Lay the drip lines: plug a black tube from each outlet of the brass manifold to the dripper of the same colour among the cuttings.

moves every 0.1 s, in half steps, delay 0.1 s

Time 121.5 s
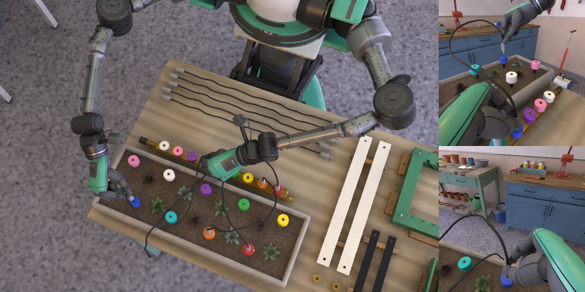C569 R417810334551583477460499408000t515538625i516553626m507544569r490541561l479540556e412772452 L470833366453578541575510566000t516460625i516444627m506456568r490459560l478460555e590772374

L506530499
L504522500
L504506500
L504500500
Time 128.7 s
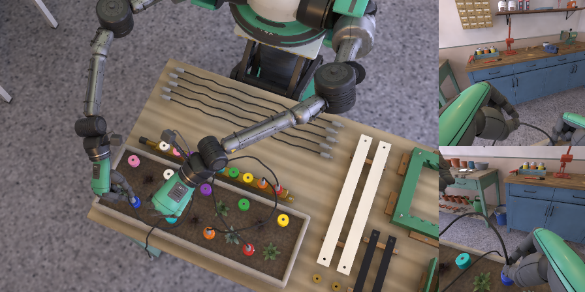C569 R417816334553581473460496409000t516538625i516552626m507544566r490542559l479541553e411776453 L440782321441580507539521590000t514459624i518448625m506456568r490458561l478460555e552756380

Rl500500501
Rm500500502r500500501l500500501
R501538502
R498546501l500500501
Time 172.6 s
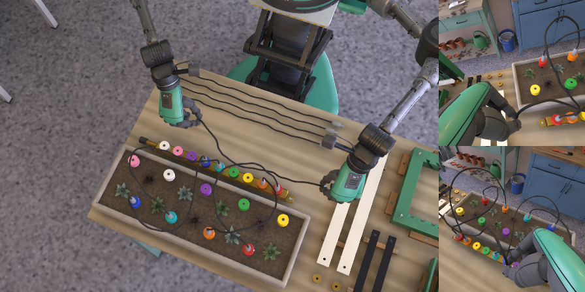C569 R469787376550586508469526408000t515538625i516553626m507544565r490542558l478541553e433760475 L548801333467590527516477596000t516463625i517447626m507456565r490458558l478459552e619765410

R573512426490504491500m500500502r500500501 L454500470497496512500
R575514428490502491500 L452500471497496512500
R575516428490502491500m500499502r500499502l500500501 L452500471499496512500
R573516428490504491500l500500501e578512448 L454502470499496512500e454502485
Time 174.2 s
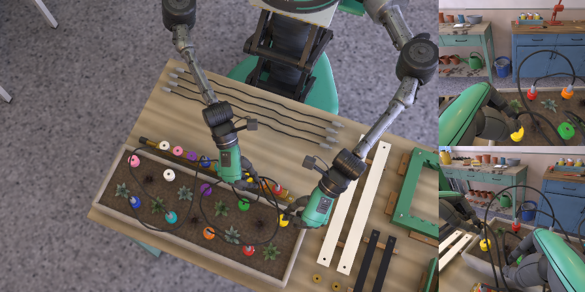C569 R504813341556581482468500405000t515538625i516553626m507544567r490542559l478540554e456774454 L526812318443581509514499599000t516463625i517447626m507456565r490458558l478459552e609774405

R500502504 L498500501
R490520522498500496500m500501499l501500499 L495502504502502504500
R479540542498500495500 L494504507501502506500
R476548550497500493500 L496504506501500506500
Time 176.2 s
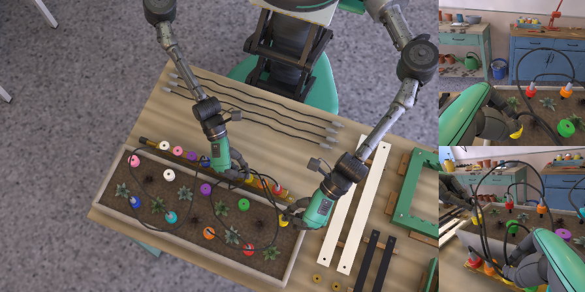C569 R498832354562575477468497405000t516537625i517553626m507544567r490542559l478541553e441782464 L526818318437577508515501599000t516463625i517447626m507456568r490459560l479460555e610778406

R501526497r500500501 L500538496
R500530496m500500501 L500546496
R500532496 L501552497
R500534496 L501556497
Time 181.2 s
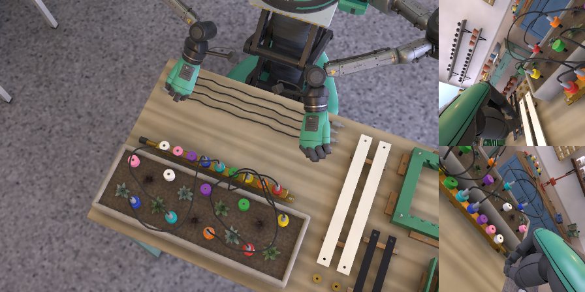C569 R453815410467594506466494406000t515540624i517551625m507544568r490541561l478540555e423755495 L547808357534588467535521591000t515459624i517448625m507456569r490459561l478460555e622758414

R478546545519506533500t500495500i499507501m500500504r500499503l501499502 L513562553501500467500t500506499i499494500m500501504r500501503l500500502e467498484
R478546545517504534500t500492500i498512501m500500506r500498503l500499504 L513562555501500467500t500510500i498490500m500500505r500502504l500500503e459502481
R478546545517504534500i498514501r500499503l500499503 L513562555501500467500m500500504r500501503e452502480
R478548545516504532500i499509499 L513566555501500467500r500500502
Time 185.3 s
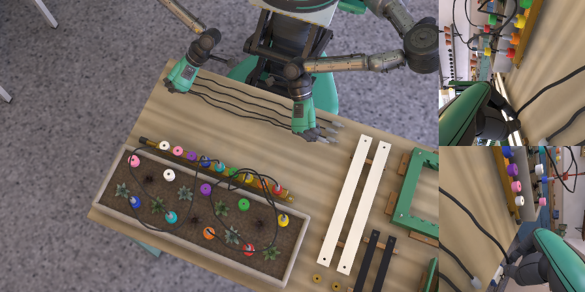C569 R444833428448581525468509406000t515540625i516555627m507544566r490542559l479541553e422760495 L550833382555581479537499593000t515462625i516445626m507456566r490458559l478459553e611763408

R502436475501496462500 L493436470517494529500t500491497e551486526
R502436475501496462500 L493436470517494529500e541490523
R501434473499496463500 L493434470517494529500
R500438471499496463500r499500499 L493436468517494529500
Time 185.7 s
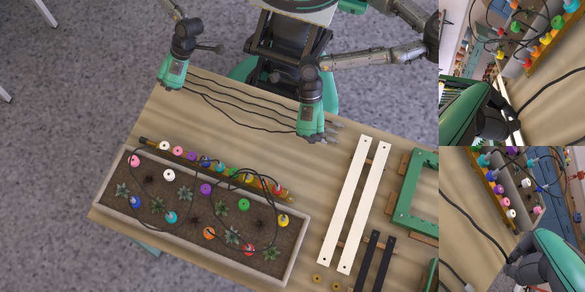C569 R445819423471593524475517405000t515540625i516555627m507544565r490542558l478541553e419759505 L548819376536593493534494594000t515462625i516446626m507456565r490458558l478459553e621760413

R502440469499496463500l500500499 L493440464517494529500
R504444463501496462500 L490444458517492528500
R504448459501498462500 L488448453517492528500r500500499
R503452453501500462500 L487452447517490528500
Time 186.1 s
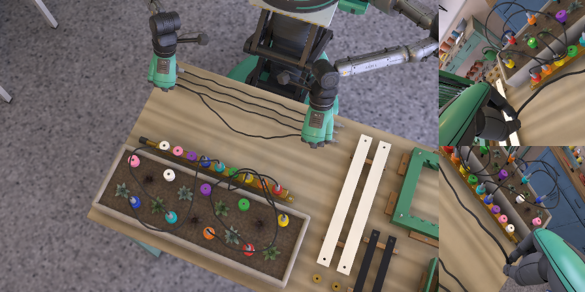C569 R447806415497597523484523404000t515540625i516555627m507544565r490542558l478541552e419759506 L545807368515599507530489595000t515462625i516446626m507456565r490458558l478459553e626760416

R504456450501500462500 L488454444517490528500
R506456449499500463500 L486454443517490528500
R507456451499500463500e514496461 L486454443517490528500e479492492
R507456451501500462500 L486456443517490528500
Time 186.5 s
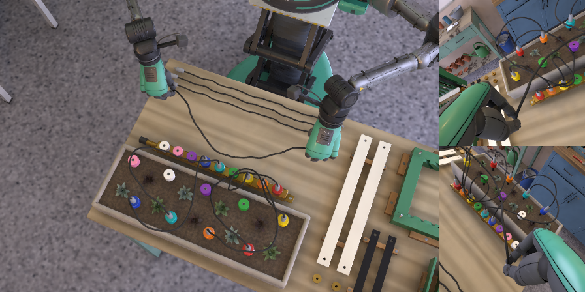C569 R449796404525594524491527404000t515540625i516555626m507544565r490542558l478541552e420759499 L541797356493598520526482595000t515462625i516446626m507456565r490458558l478459553e623760414

R508458448500500465500 L484458444517490528500
R517468444499500468500 L474466450513492525500
R530480439497500473500 L463480455510492522500
R544494432496500480500 L448494462504494520500
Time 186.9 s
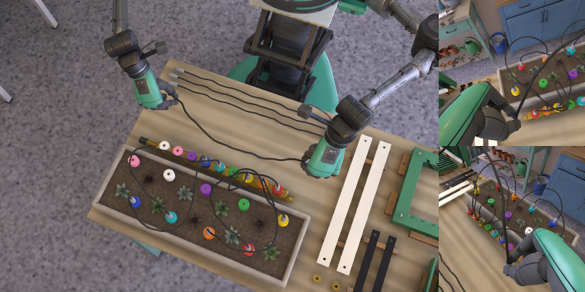C569 R453788393547585524499528404000t515540625i516555626m507544565r490542558l478541552e425759488 L535788345474592530524476594000t515462625i516446626m507456565r490458558l478459553e616759411

R558504428494500485500 L435504467501494517500
R567512424493500488500e543510439 L429512472500494515500r500500501
R571516423493502488500r500500501l501500501e550508439 L424516472499496513500m500500501l501500501
R570516421491502491500m500500501 L423516473498496514500m500500502r500500502
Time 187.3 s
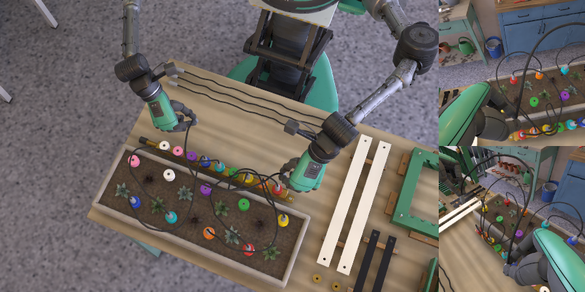C569 R466789376557580521502524403000t515540625i516555626m507544565r490542558l478541552e433762474 L521789338461587531524477594000t515462625i516446626m507456565r490458558l478459553e605761407

R569518424491500491500m500500502r500500502l501499501 L423518475498496514500l501501501
R564524428490500491500l500499501 L430524476497496512500m500500502l500501501
R558534437489502494500m500500502l500499501 L438532479492496512500r500501501e461514495
R542552455486502498500r500500501l500500501 L455548487489496514500l500500501
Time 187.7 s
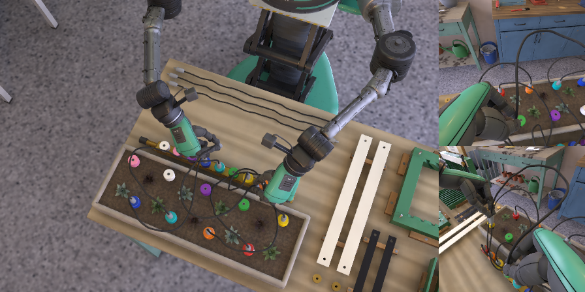C569 R481793360562577516504518402000t515540625i516555626m507544567r490542559l478540554e447766461 L504794332452583528523481595000t515462625i516446626m507456568r490458560l478460554e591764404

R527566473482500504500l501500501 L473562494484498514500
R515570489481500506500e472528515 L488568499483498510500
R506566499483500505500 L496562502484500507500
R499548503486502504500m500500501r500499501 L502544504489500505500
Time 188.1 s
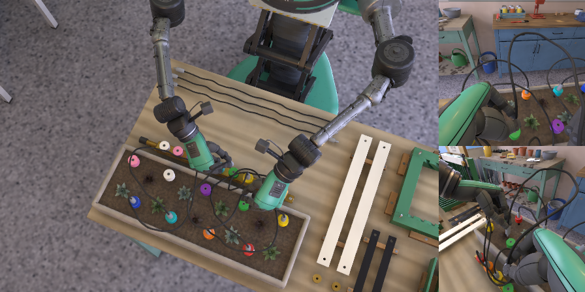C569 R486807354561579507503506400000t515540625i516555626m507544568r490542560l479540555e448773459 L499808330445582518523494597000t515462625i516446626m507456568r490459561l478460555e592770403

R499526503493502503500 L502524504493500503500m500500499r500499499l501499499
R499510503m500500499r500500499l500500499 L501510502m500500498r500499498l501499498
Rm500500498r500501498
Rm500500497r500501498l500501498 Lm500499498
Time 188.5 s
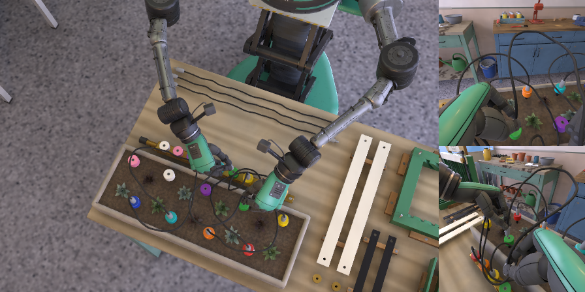C569 R486813354559581502503501400000t515540625i516555626m507544568r490541560l479540554e444776461 L499813330444581515523499597000t515462625i516446626m507456567r490458559l479459554e596773403

Rr500501498 Lr500500499l500500499
hold
hold
R506528508497498503500 L498504501501500506500
R511556515495498504500 L498508501499500512500
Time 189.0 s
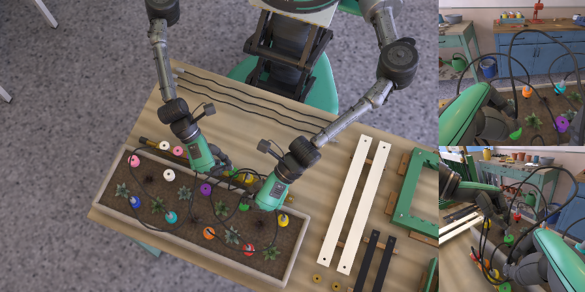C569 R486813354559581502503501400000t516540625i516555626m507544566r490542558l478541553e444776461 L499813330444581515523498597000t515462625i516446626m507455565r490458558l478459553e596773403

R509562516495500504500 L499512498500500509500
R507546510495500504500 L500508496
R503530507e495504504 L502508495
R500518504 L502510495
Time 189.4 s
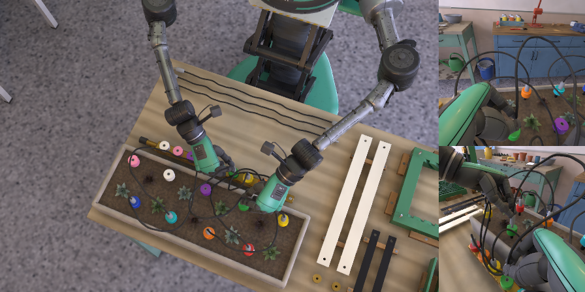C569 R488825357556583500503498400000t516540625i516555626m507544566r490542558l478541553e441781463 L498815330439578515524500597000t516462625i516446626m507455565r490458558l478459553e597776403

R498510501 L502512499
R496510502 L503516503
R499510503 L504528505498500501500
R500516504 L502538505496500500500e510506502
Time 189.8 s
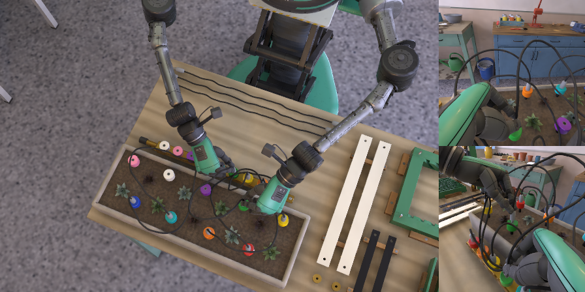C569 R487828357556583500503498400000t516540625i516555626m507544566r490542558l478541553e441781464 L499816329439578515524500597000t516462625i516446626m507455565r490458558l478459553e597777403

R500526504494500501500 L502534504t500491497m500501501r500500501l500500501
R500536504489500500500
R498532501 L500530500501500497500m500501502r500500502l501501502
R497528499500500500500r500500501
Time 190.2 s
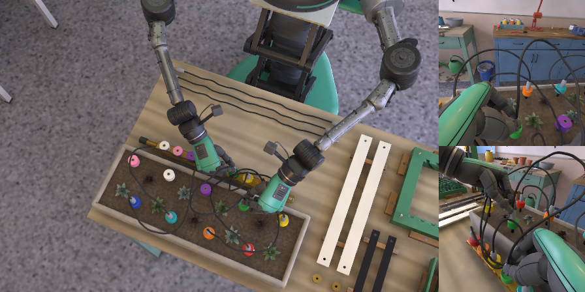C569 R488830358556583495503492400000t516539625i516555626m507544566r490542558l478541553e439784465 L499818330438577512523504597000t516462625i516446626m507456566r490458559l478459553e598777403

Rm500500501r500499501l501499501 Lm500500502
Rm500500502
Rr500499501l500499502
Rm500500502r500500501
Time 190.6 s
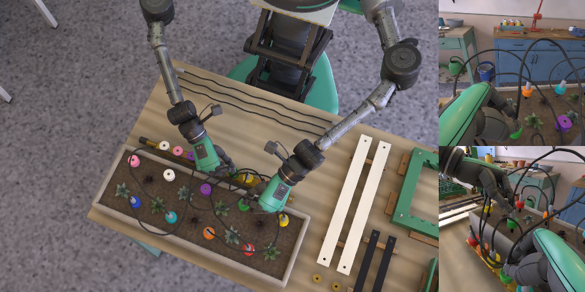C569 R487831358557582494503491400000t516539625i516555626m507544567r490541559l479540554e439785466 L499818330437577511523505597000t516462625i516446626m507456568r490458560l479460555e599777403

R500520500r500500501 L499522498
R499524498r500500501 L498510496
R499528498 L498502496
R500530500 L499502494
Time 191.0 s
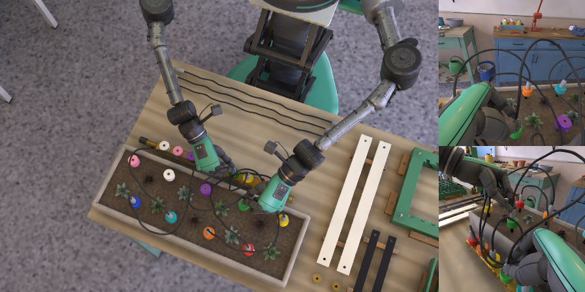C569 R487831358557582494503491400000t516539625i516555626m507544568r490541560l478540555e438785466 L499818330438577512523504597000t516463625i516446626m507456568r490458560l479460555e599777403

R498532501 L499510494r500501501l500500501
L500524496
R501524502 L500538496
R500508500 L500550496
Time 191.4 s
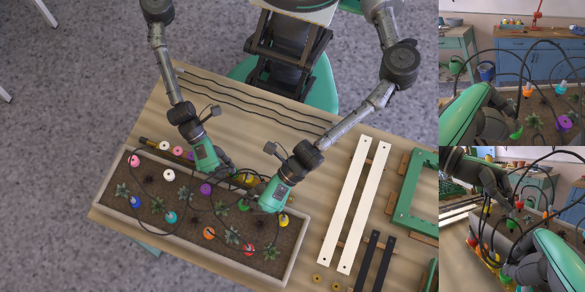C569 R487831358557582494503490401000t516539625i516555626m507544568r490541561l478540555e439785466 L499818330438577512523504597000t516463625i516446626m507456568r490459561l479460555e598777403

R500498500 L500556496
R499498498 L499554498
L501538502
L501512502
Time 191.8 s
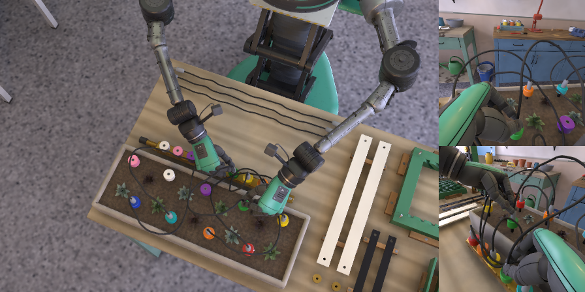C569 R487831359556583495503492400000t516540625i516555627m507544568r490541561l478540555e438784466 L499820329436576511523505597000t519464625i516448626m507456568r490459561l479460555e598779403

L500496500e498484501
L500496500
hold
Rm500500498r500501499l501501499 L501498502
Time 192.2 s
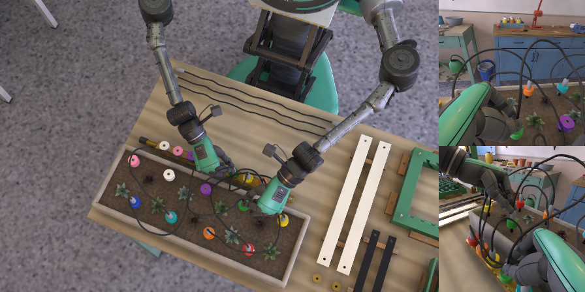C569 R487831358556582495503492400000t516539625i516555627m507544568r490541561l478540555e438784466 L499819329439578512523503597000t518463625i516448626m507456568r490459561l479460556e598777403

Rr500501498l501501498 Lm500500499r500499499l500500499
Rm500500497 Lm500500498r500499498l500499498
Rr500500498
Lm500499498r500499498l500499498
hold
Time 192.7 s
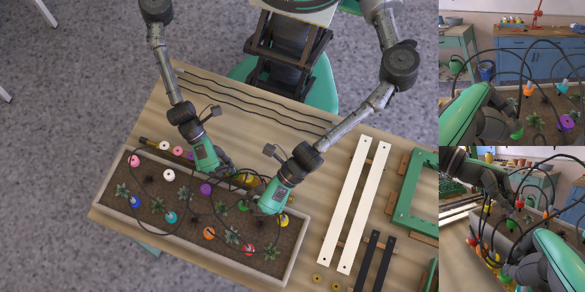C569 R487831358556583495503492400000t516539625i516555627m507544565r490542558l479541553e438784466 L499819329439578512523503597000t518463625i516448626m507456566r490458559l478459553e598776403

hold
Rt499506498i501493498m500500502r500500501l500500501 Lt497493498i501505498m500501501r500501501l501501501
Rt499498499i500500499m500500506r500498503 Lt497500499i500497500m500501505r500500502l500500503
Rt499494499i500506499m500500506r500498507l500499506 Lt497504499i499490500m499500506r500503504l500501504
Rt499493500i499506499m499500506 Lt497504499i498488500m499500506r500503504
Ri499506499m500499503l500499504 Lt498504500i499492499m500500504r500502504
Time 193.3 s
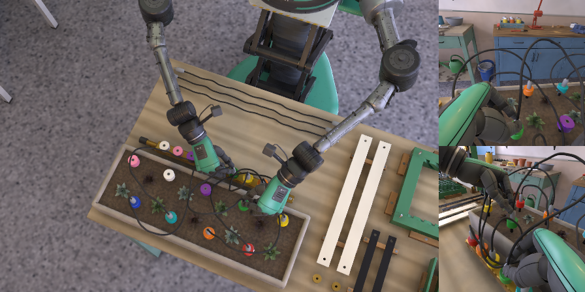C569 R487831358556583495503492400000t515537624i516557626m507544570r490540562l479540555e438784466 L499819329439578512523503597000t516465625i516445626m506456570r490459561l478459555e598776403

Ri500503500m500500502r500500502 Lt499502500i499497499l500500502
Ri500501500m500500501
R500498500 Li500501500r500499502l501501502
R494490501 L506492499
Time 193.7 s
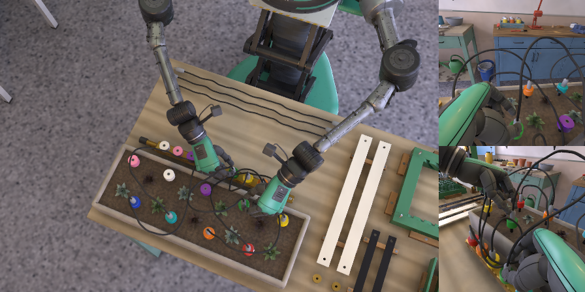C569 R487831358556583495503492400006t515532625i516562625m506544574r490540566l479539559e438784466 L499819329439578512523503597006t515468624i515438625m506456574r490461565l478460558e598776403

R486478502 L514480498
R471458504 L526458495
R460438504e487472510 L535440495501500497500
R449422503e489464509 L541422493500500496500
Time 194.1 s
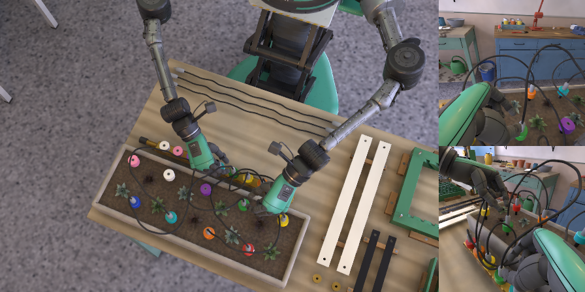C569 R483824359556583495503492400006t515532625i516562625m506544574r490540566l479539559e437782467 L503813328439578512523503597006t515468624i515439625m506456574r490460566l479461559e601775403

R441412504t500504500i500498500 L541412493499500494500t500498500i500502500
R439408505502500499500t500506500i500496500 L539406494498500490500t500496500i500504500
R440410507503500501500t500506500i500495500 L534408498497500488500i500505500
R445416509502500504500t500506500i501495500 L532424503494502485500t500496500i500505500e507456512
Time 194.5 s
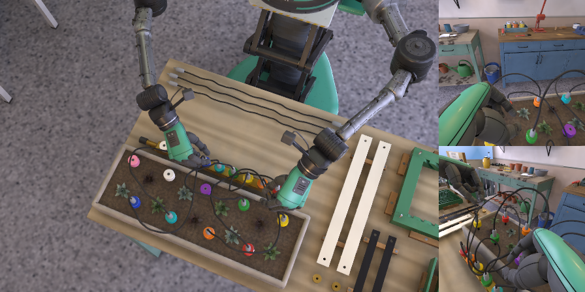C569 R470805360556582496503493400000t515536625i516559625m506544574r490540566l479539559e435775469 L512794327443581511523503597002t515466624i516442626m506456574r490460566l479461559e604768405

R454426516499502507500t500506500i501495500 L531444510490500483500t500496500i500505500e514462511
R471444528498504514500t500506500i501495500 L531472521486500478500t500496500i500505500e524474514
R486464543496506521500t500506500i500495500 L532496528482500475500t500496500e533480516
R500478555493508529500t500505498i500495498r500501499e463456564 L532506532482498473500t500496500i500503499
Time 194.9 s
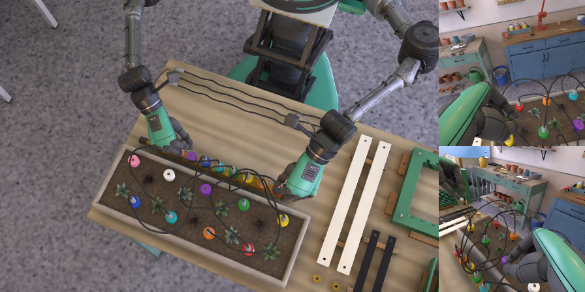C569 R461791364549587493501492400000t515542625i517554626m506544574r490540566l479539559e433768473 L519784330456590504524507597000t515461624i516447626m506456574r490460566l479461559e607761407

R510494563493510534500m500500498r500501498l500500499 L531514535481498471500t500498500
R512502567493510534500t500501499i500497500m500500499 L529514535480500469500t501495498i501507498m500500499r500500499
R508514567497510534500t500503499 L529518535480500469500t501496498m500500497r500500497l500500498
R501524563505510535500t501507498i501495499e493464543 L528520534480498469500i501506498l500500497
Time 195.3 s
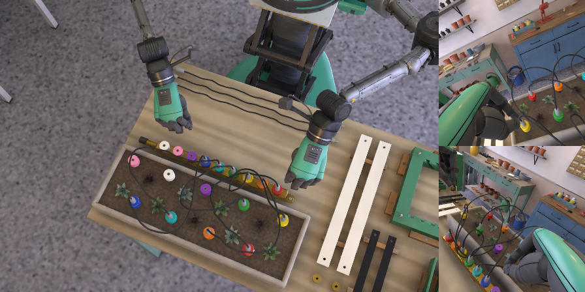C569 R462791378526595485496486401000t514540625i516552626m506544573r490541564l478539558e425759487 L527787336476596490526517595000t515460624i517448626m506456573r491460566l479461559e615757411

R495534559509510535500t501508498i501493498m500500498r500500499l501500499e497468534 L528520534482498469500m500500497r500500497
R491540559511512535500t501507498i501493498m500500497r500500498l501501498e501474526 L529518535483498471500m500500497l500499498
R489544559515512533500t501506498i501494498m500500497r500500497 L529522535483498471500t500494499i500502500m500500499r499499499l500499499
R486544558515512533500t501504498i501496499r500500499l500500499 L530526537484500470500t500495499i500501500
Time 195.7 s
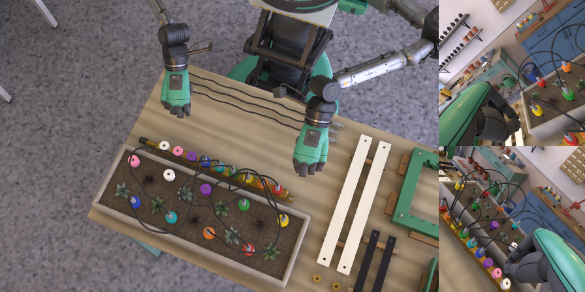C569 R459799391500600490490490401000t515541625i516552626m506544571r490541563l479540557e424752496 L534792344498597475529524593000t515462624i517451625m506456569r491460562l479460556e619755414

R486546558515512533500m500500501 L530534544488500468500t500494498m500500501l500500501
R488548558513512534500t501505498i501495498m500500501 L529546551492498466500i501504498m500501500l501500500
R488548558513512534500m500500499r499500500 L528556558495498465500m500500499r500499499e498494501
R486548558515512533500r499501499l500500499 L529564561500498465500l500500499e493492499
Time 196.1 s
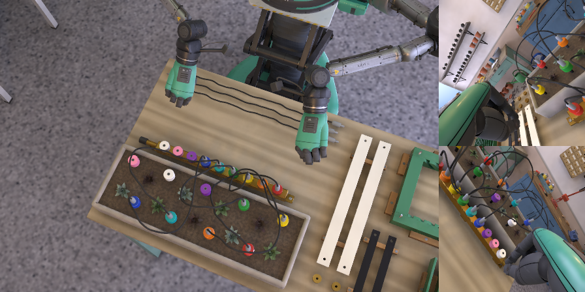C569 R456809404475597501483496402000t515541625i517552626m506544571r491541562l479540556e424750498 L541800353521592467534525591000t515460624i517449625m506457570r490459562l479460556e622756415

R486548558515514533500 L529566561502498464500i501504499l500500499
R486550558513514534500t500502499i500499500m500500501r500500501l501500500 L529568561502498464500t500499500i500501500m500500501r500500501l500500501
R488552558514512536500t500495499i499506500m500500503r500500502l500500502 L530568563502498464500t500505500i499494500m500500503r500501503l501501502
R486550558514512536500t500490500i499510500m500500505l500500503e510514463 L530568563502498464500t500509500i498490500m500500505r500502503l500501504e468500486
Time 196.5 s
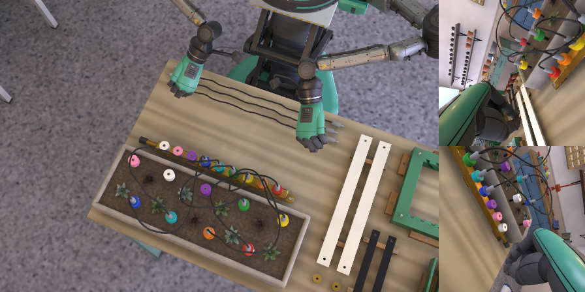C569 R452820417452587513473500404000t515541624i517553626m506544570r490541562l479540556e426748495 L549814367544583467538515591000t515460624i517448626m506456570r490459562l478460556e620755414

R486550558513512534500r500500502l500500502 L528568564502498464500r500501503l500501503e457500482
R486552557512512532500r500500502l500500502 L527570562502498464500r500500502e446508478
R485552555512512532500i499502500 L528570558500498465500e443516475
R489552549511510530500r500499501 L524566550498500470500e444518477
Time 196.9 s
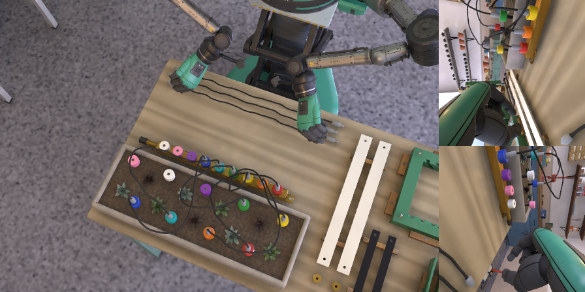C569 R448830430434571526464501407006t515532624i516562626m506544574r490541565l478540559e429751486 L556829381565569468540504592006t515468624i515439626m507456574r490460565l478461559e611756410

R492552541510508524500r500499501 L520560541498500477500t500500501
R494540527506506515500 L512544527500500485500
R496526515502504510500t500501500 L505528515500500491500t500499500
R499512507 L503514507
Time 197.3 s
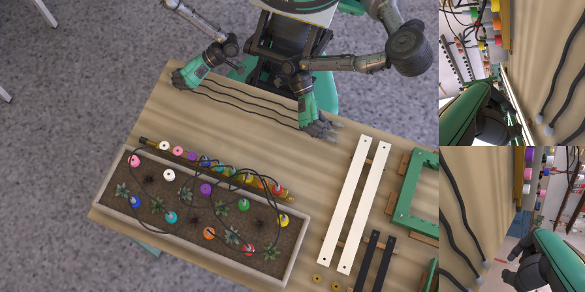C569 R445840438426558533459500409007t515531624i515562626m506544574r490540566l478540559e433756477 L560840388575558467541499591007t515469625i515439626m507456574r490460566l478461560e600761406

hold
R500500500
L500500500
hold
hold
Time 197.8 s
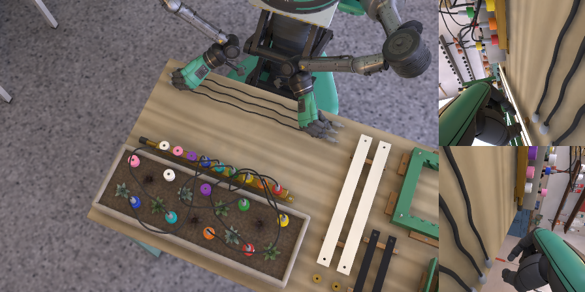C569 R445841438425557534459500409006t515532624i515562626m506544574r490540566l478540559e434757475 L560841389575557467540499591006t515468624i515439626m507456574r490460566l478461560e599762405

R501518502 L500518500
R503536501502498499500 L499538498498500501500
R502544499 L499544498
R500538500e508520483 L499540498
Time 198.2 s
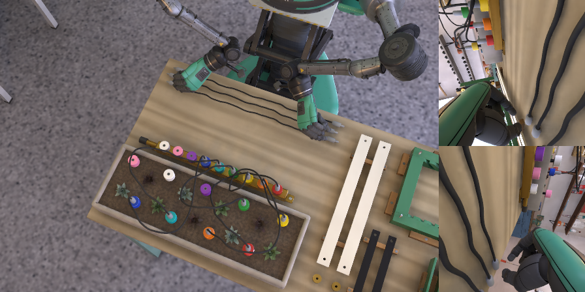C569 R445846439425557534459501409006t515532624i515562626m506544574r490540566l478540559e434760474 L560846388575557467540500592006t515468624i515439626m507456574r490460566l478461560e597765404

R501530502e509514485 L500532500
R501522502t500503500i500498500 L501522502t500498500i500503500
R501514502t500505500i501495500 L501512502500500500500t500496500i500505500
Rt500505500 L501502502t500496500
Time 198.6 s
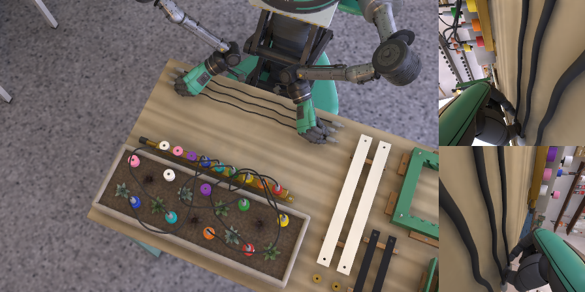C569 R445852439425557534459500409004t515534624i515561626m506544574r490540566l478540559e436764470 L560852388575557467540500591004t515467624i515440626m507456574r490460566l478461560e595770403

Rt500505500i501494500 Lt500496500i501506500
Rt500505500i501493500 Lt500496500i501508499
Rt500505500i501491499 Lt500496500i501509499
Rt500502499i501493498 Lt500496500
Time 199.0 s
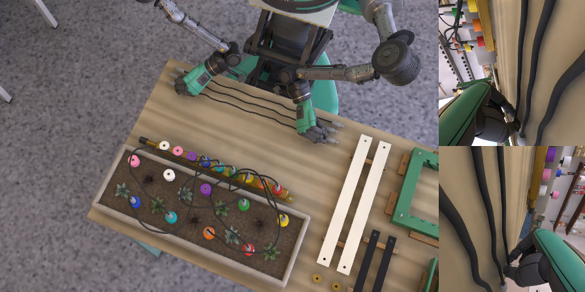C569 R445852438425557533459500409000t515539625i515558627m506544574r490540566l478540559e436764470 L560852388575557467540500591000t515462624i516442627m506456574r490460566l478461560e594770403

Rt501508497i502487496m500500499r500500499l501500499 Lt500498499i501509498
Rt501510497i503485496m500500497r500500497l501500498 Lt501492498i502514496m500500498r500500499l501499499
Rl501500497 Lm500500497r500500497l501500497
Ri502486496m500500497r500500497 Lm500500497l501500497
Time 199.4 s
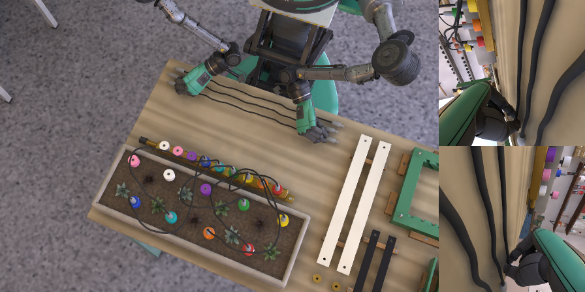C569 R445852438425557533460500409000t515540625i516557627m506544572r490540564l479540558e436764470 L560852388575557467540500591000t515462625i516445627m507456573r490460565l479461559e594770403

Rm500500497l500500498 Li502512496m500500497r500500497
Rm500500497r500501498 L501500502t500492497i502513496m500500497r500499498l500499498
Rl500501498 Lr500499498
hold
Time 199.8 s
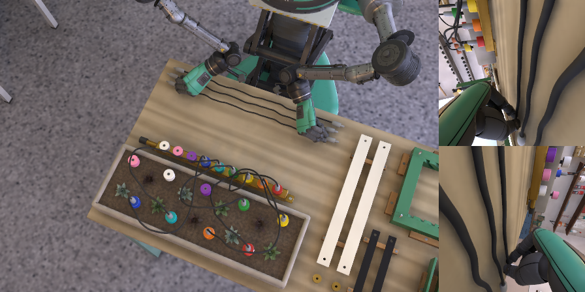C569 R445852438425557533460500409000t515540625i516556627m506544569r490540561l479540556e436764470 L560852389575557467540500591000t515461625i516445627m507456569r490460562l479460556e594770403

Rm500500499r500501499
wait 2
R503494501498500495500 L500492500502500504500
R504482500496500491500m500500501l500499501 L496480502503498507500e515482504
R507462495493500484500 L490460502505498515500e528470509
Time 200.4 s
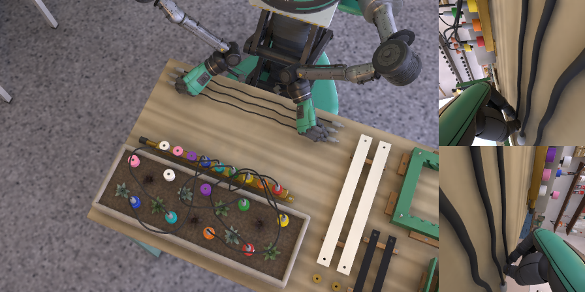C569 R446851438426558533460500409000t515540625i516555627m506544568r490541560l478541554e436764471 L560852389575558467540500592000t515462625i516446626m507456568r490459561l479460555e595769403

R508448492490500476500m500501500 L486444504508498523500m500500499
R509440490489500470500m500500498r500500499l501501499 L484432498511496530500m500500498r500499498l500500499
R504438485489502465500r500501498l501501498e453480586 L483426490514496531500m500500498l500499498
R497442477488502464500m500500498e454504588 L480426480516496532500m500500498
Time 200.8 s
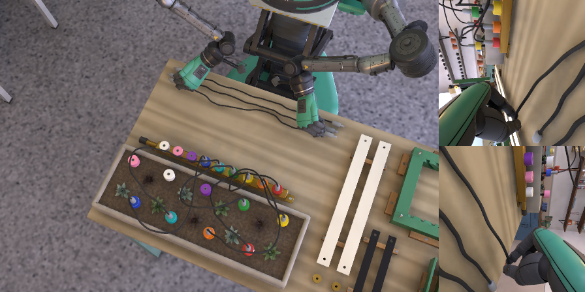C569 R448842437436572528460501408000t515540625i516555627m506544568r490541560l478540555e429757482 L557841389565571472538501592000t515462625i516446626m507456567r490459560l479460555e606763406

R489448474491502465500e460510583 L478426475518494531500r500499499
R486452473493502464500l500500499e470510575 L477428473518494531500
R486452473492502462500m500500499e479510566 L479430472519494533500
R486452473492504462500r500500499e483506560 L478428470519494533500
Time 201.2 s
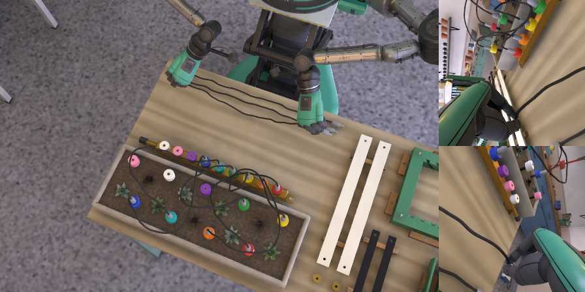C569 R447831431459588524459505409000t515540625i516555627m506544566r490542559l479541553e420758500 L551826385547587485535497594000t515462625i516446626m507456566r490458559l478459553e620759413

R488454473492504462500 L478430470518494531500
R486454469493502464500 L474434466518492531500
R482456464493504464500 L471438460519492533500
R477460458493506464500 L466442452518492531500
